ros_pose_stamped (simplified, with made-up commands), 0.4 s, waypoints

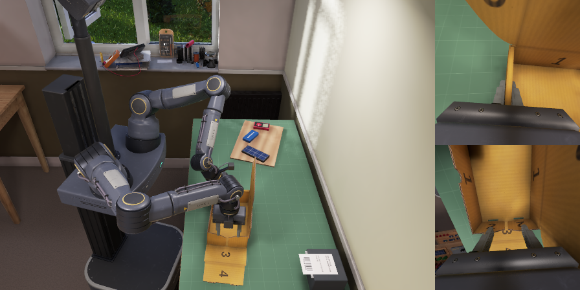R 548 -200 80, 2 -1 -100, 98 18 2, 61. L 516 19 26, 59 10 -80, 16 -99 0, 10. Base. Camera 687 -942 1078, -19 76 -62, 96 26 2
right_pose: {position: {x: 0.5481, y: -0.2005, z: 0.0796}, orientation: {x: 0.641, y: 0.767, z: 0.004, w: 0.009}}
right_gripper: {position: 0.0608}
left_pose: {position: {x: 0.5158, y: 0.0191, z: 0.0265}, orientation: {x: -0.946, y: -0.079, z: -0.312, w: 0.025}}
left_gripper: {position: 0.0097}
base: {forward: 0.0000, left: 0.0000, turn_left: 0.000}

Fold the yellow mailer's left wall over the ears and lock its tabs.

right_pose: {position: {x: 0.5472, y: -0.2019, z: 0.0811}, orientation: {x: 0.642, y: 0.767, z: 0.003, w: 0.009}}
right_gripper: {position: 0.0207}
left_pose: {position: {x: 0.5165, y: 0.0185, z: 0.0258}, orientation: {x: -0.947, y: -0.079, z: -0.312, w: 0.024}}
left_gripper: {position: 0.0197}
base: {forward: -0.0001, left: 0.0001, turn_left: 0.000}
